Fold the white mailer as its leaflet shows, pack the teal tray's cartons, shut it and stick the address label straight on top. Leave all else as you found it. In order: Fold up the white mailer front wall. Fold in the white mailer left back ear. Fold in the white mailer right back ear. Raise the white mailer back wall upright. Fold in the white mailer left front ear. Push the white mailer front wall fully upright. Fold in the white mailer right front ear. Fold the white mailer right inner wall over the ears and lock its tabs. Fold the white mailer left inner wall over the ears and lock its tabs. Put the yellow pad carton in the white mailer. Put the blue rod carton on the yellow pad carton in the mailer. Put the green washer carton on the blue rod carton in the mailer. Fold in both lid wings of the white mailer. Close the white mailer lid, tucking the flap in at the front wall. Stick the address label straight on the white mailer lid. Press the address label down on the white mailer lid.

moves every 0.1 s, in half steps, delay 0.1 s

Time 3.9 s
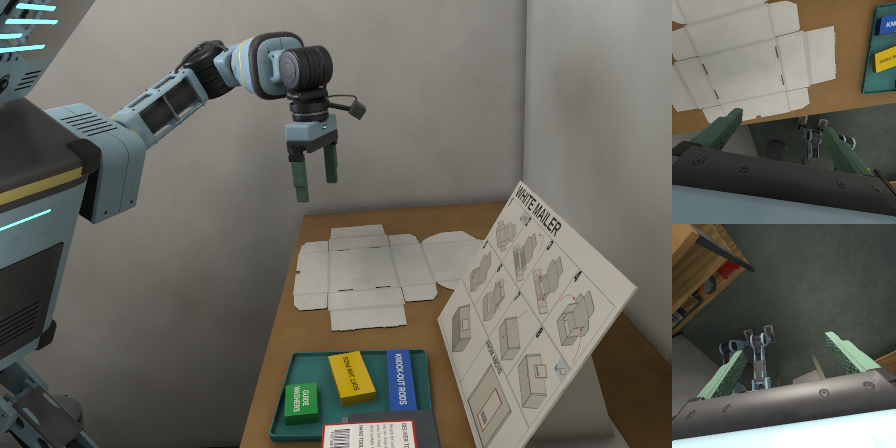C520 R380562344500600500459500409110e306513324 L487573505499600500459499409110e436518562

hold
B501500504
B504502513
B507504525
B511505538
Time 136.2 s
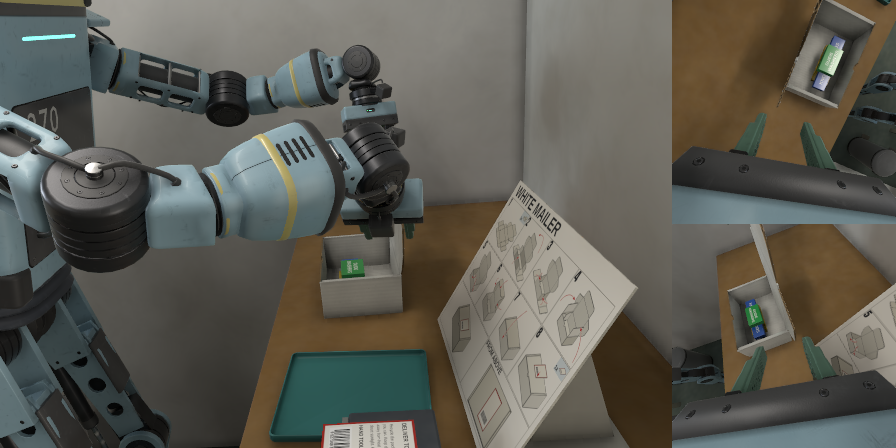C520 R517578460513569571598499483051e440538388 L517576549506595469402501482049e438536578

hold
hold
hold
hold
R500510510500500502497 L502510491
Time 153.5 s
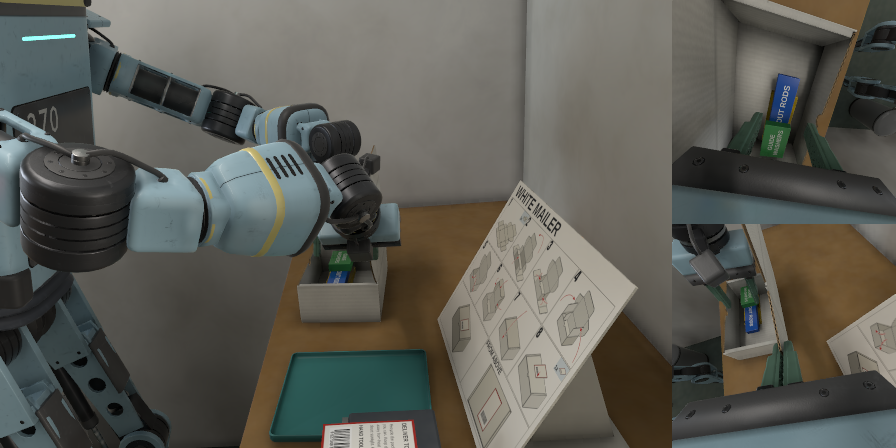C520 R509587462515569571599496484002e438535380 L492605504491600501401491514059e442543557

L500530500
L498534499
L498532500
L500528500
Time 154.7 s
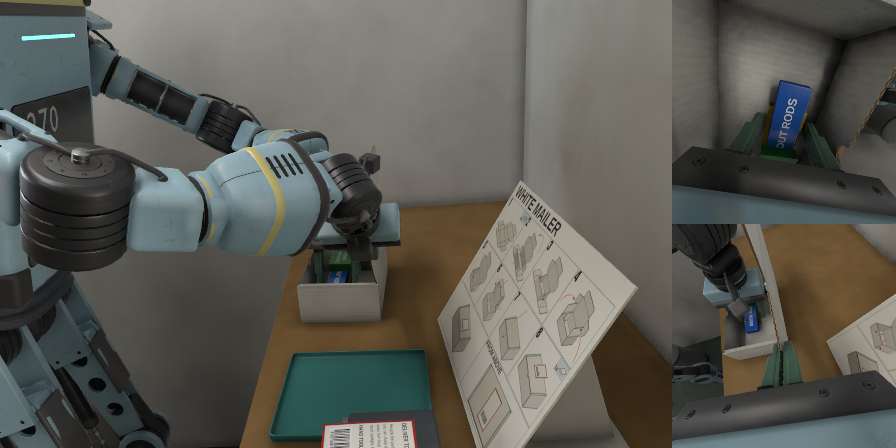C520 R509587462515569571599496484002e438535381 L492621504492600501401492514056e439548553

L500500500498500490497
L500500500
L500500500500500498497
hold
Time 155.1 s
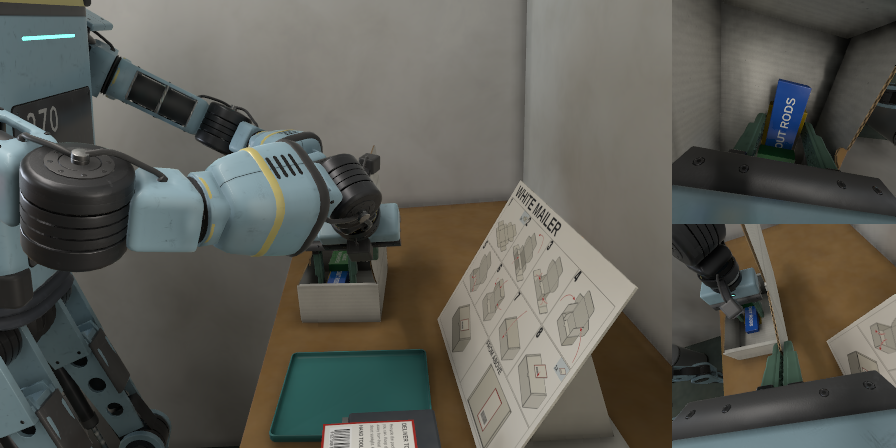C520 R509587462515569571599496484002e438535381 L492621504500600500401499514050e438549557

L500500498500500500497
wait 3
L500498498
hold
hold
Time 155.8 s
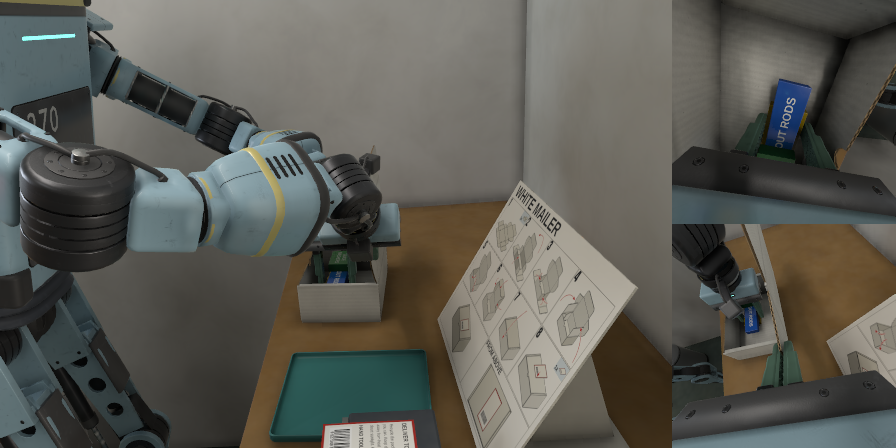C520 R509587462515569571599496484002e438535381 L492621504500600500401500514048e438549557

hold
L503498495
L504500491
L506500484
L508500482
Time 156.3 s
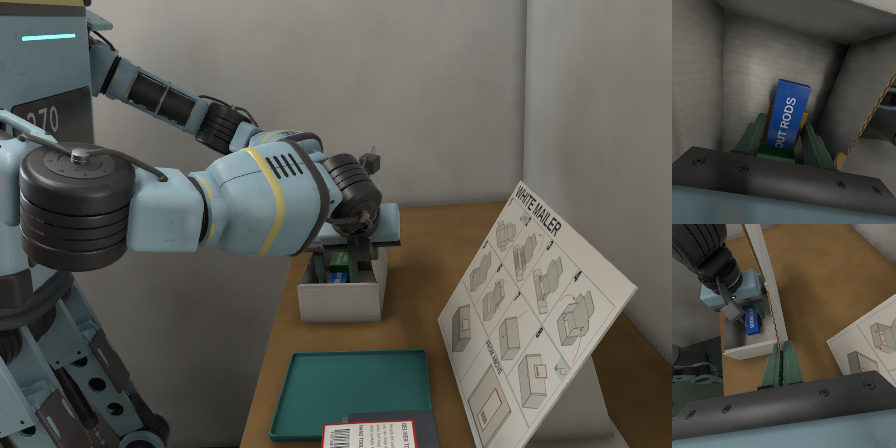C520 R509587462515569571599496484002e438535381 L492621502500600500401500514048e438549555

L509498479
L509498479
L508498482
L507498486
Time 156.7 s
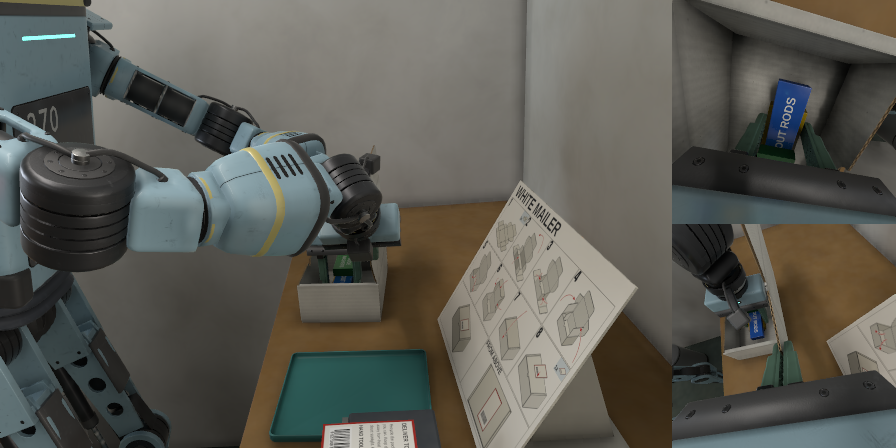C520 R509587462515569571599496484002e438535381 L494621498500600500401500514048e439549550

L504498491
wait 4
L500500502
L501500504
hold
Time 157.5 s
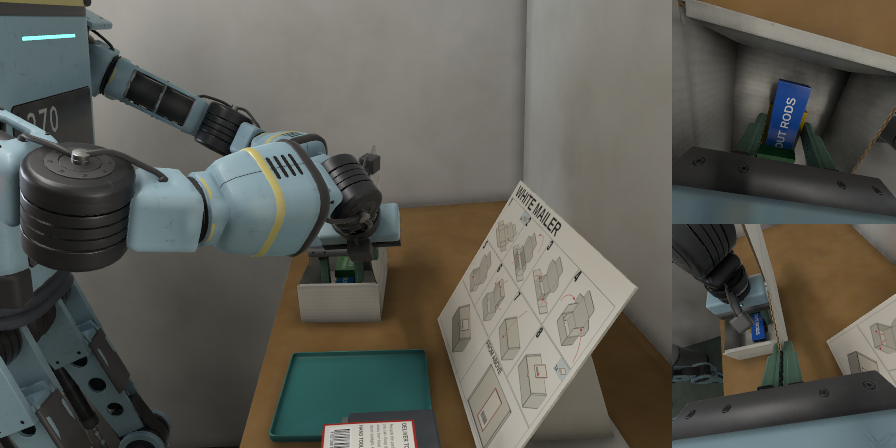C520 R509587462515569571599496484002e438535381 L495621496500600500401500514048e440548547

hold
L500498500
hold
L500498500500500500490
L500498500500500500490
L500498500500500500490
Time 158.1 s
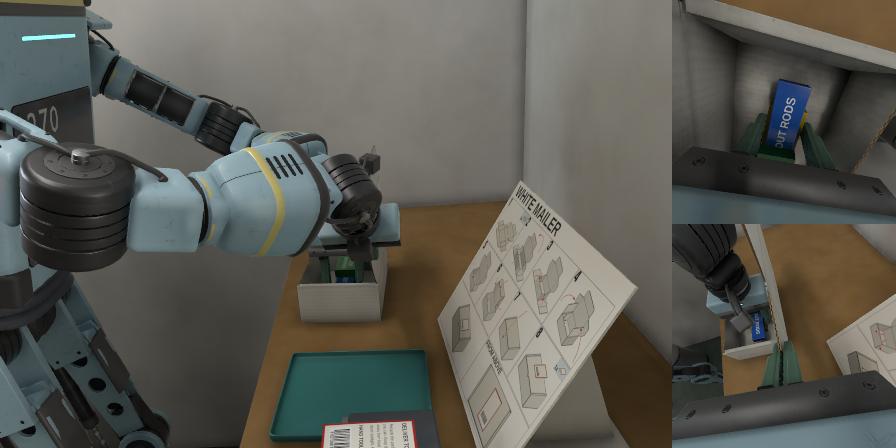C520 R509587462515569571599496484002e438535381 L495621497500600500401500514048e440548548

hold
L500494500500500500514
L500484500
L498466500
L498446499
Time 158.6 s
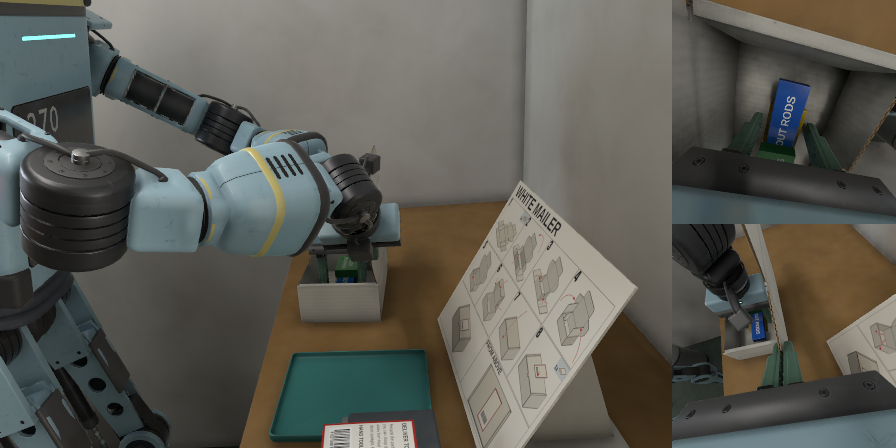C520 R509587462515569571599496484002e438535381 L495619497500600500401500514061e440548548

L496432507
L494428524
L490430544500500500500
L490438558498498500497
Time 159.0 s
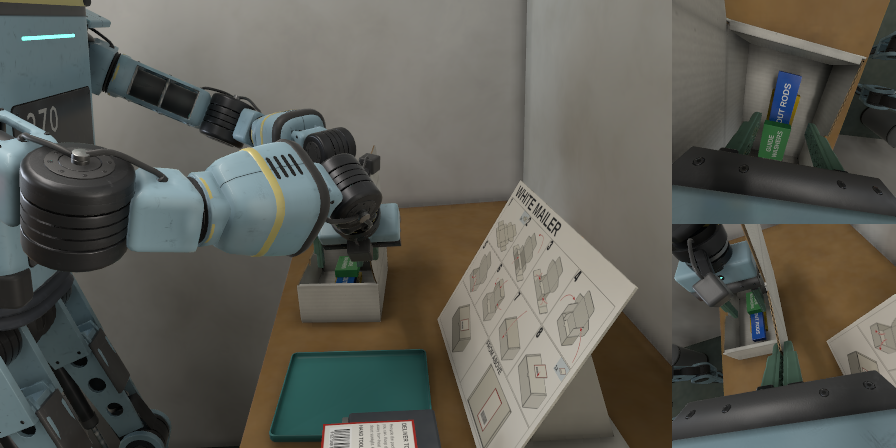C520 R509587462515569571599496484002e438535381 L494605499500600500401500514061e442544555

L495446569496496499494
L500458576491494498500e483482579
L505464579487492497496
L510466580485490498500
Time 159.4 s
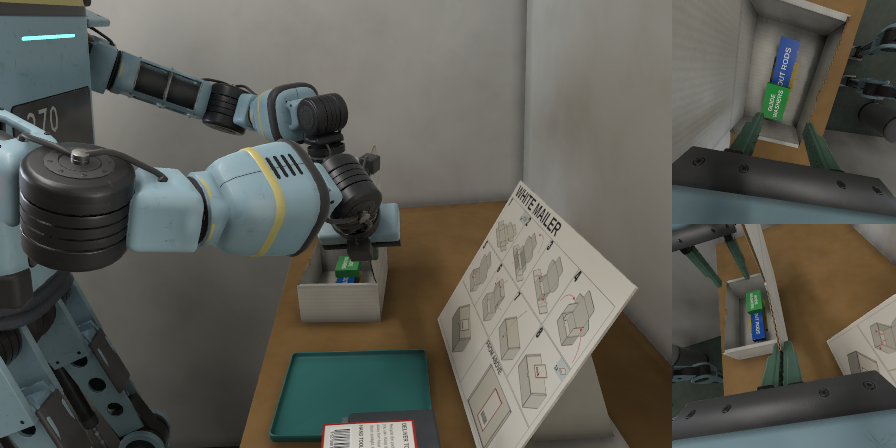C520 R509587462515569571599496484002e438535380 L493593514501600496401502511055e439540572

L514466579487490499500
L521464577487490499500
L532462572485490498500
L540460568485490498500
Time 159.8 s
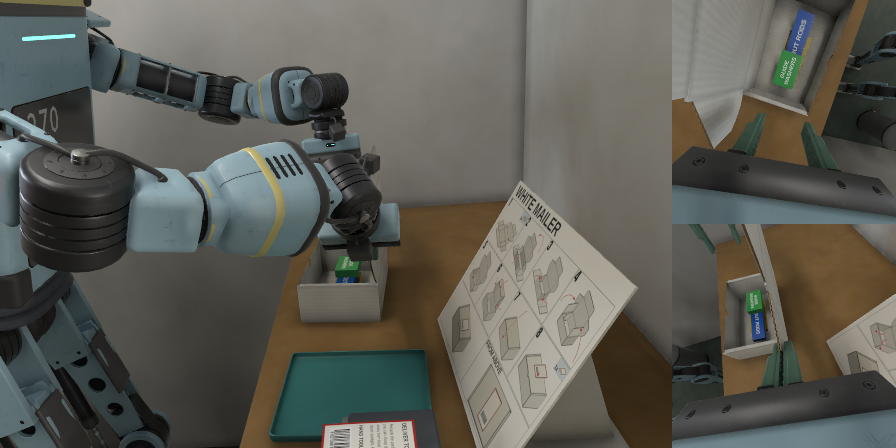C520 R509587462515569571599496484002e438535380 L496586531504599486400504503051e433537586

L544460561487490497500
L548464550486488495500
L549476525486488495500
L551490489487490497500
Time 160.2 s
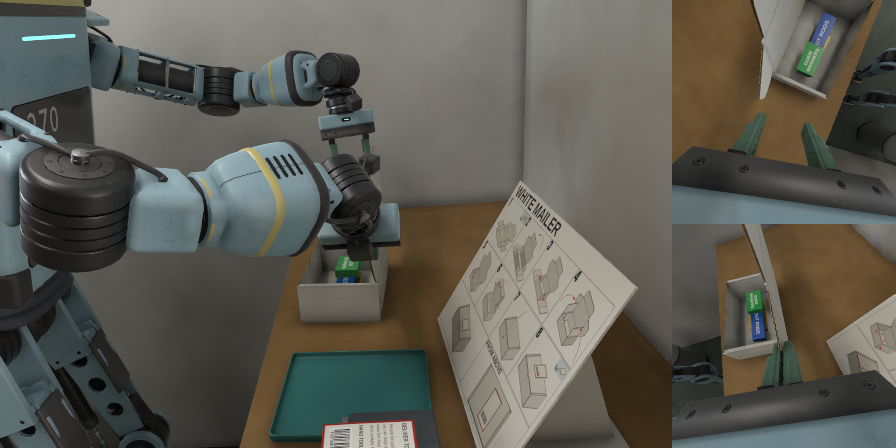C520 R509587462515569571599496484002e438535380 L505578543507597477400506496051e432533590

L541502473489492499500
L520502483
hold
hold
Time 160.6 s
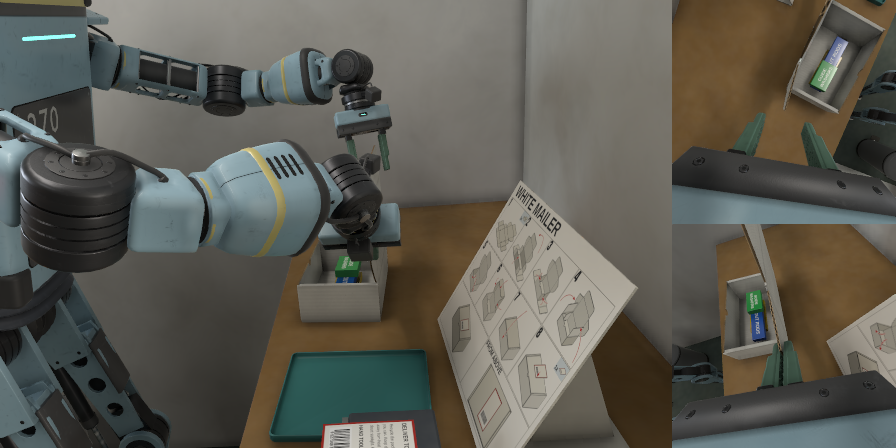C520 R509587462515569571599496484002e438535380 L514576542510594468401507488051e436532585

hold
hold
hold
L500502500
hold
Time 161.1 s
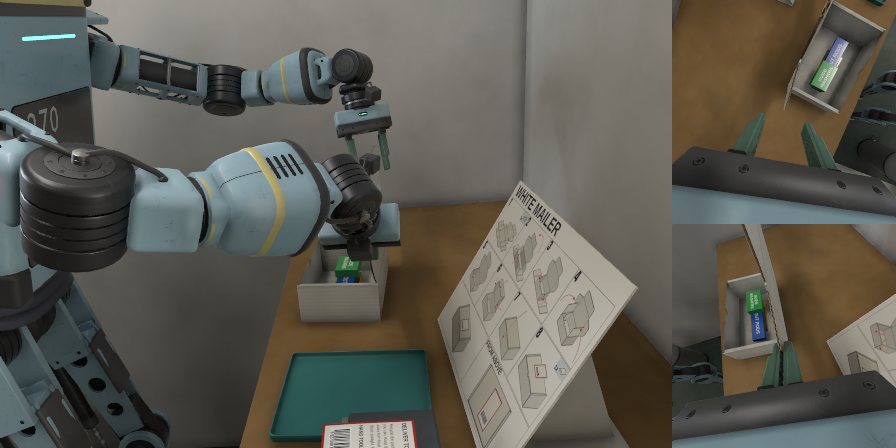C520 R509587462515569571599496484002e438535380 L514576542511594469401507488051e436532585

hold
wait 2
Le498514492
Le496526484
Le497528480
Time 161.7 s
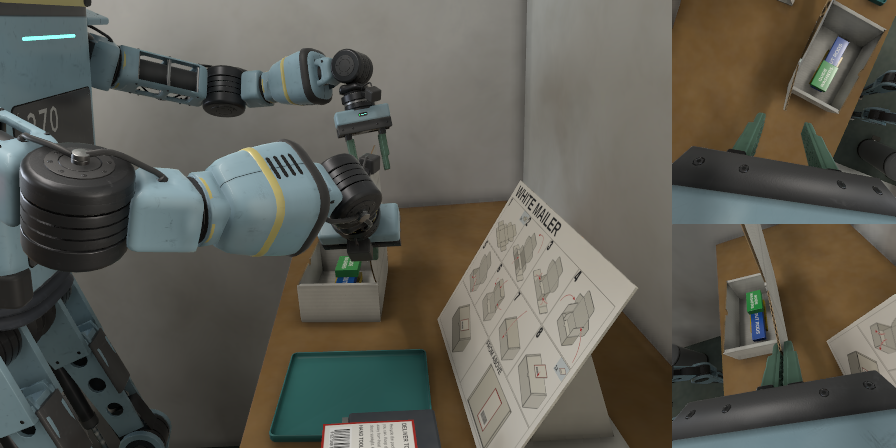C520 R509587462515569571599496484002e438535380 L514576542511594469401507488051e436533584

Le497526480
Le499526480
hold
Le498510492
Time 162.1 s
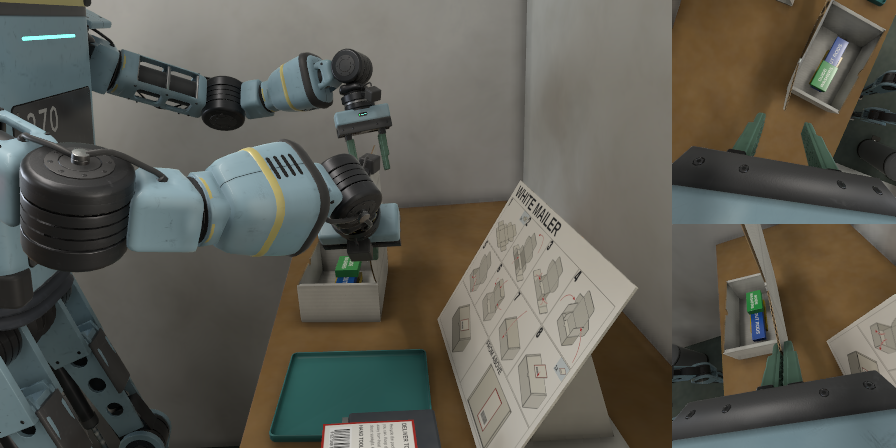C520 R509587462515569571599496484002e438535380 L514576542511594469401507488051e435539580

hold
hold
hold
L505510486500502502497
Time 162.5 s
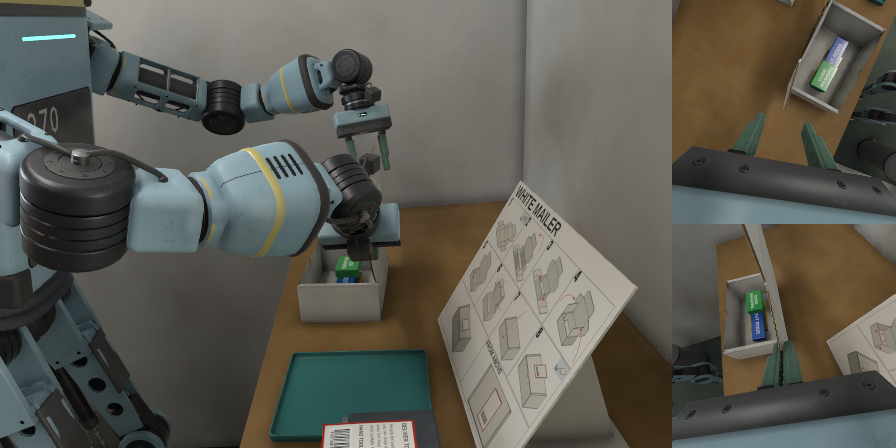C520 R509587462515569571599496484002e438535380 L514576542511594469401507488051e435541579

L510522475501506504500
L511528470500504502496
L508526473
L504526474500500500496
